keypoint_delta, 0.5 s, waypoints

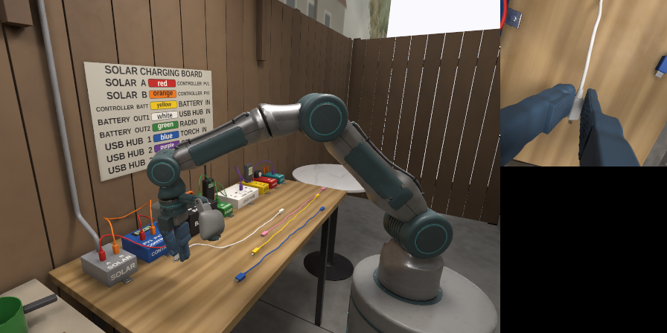R -177 429 669, 8 99 9, 88 -3 -47, 12. Base. Camera 513, 0 27 96, 100 0 0

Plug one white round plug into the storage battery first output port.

R521494538456446607438460630 B500500500
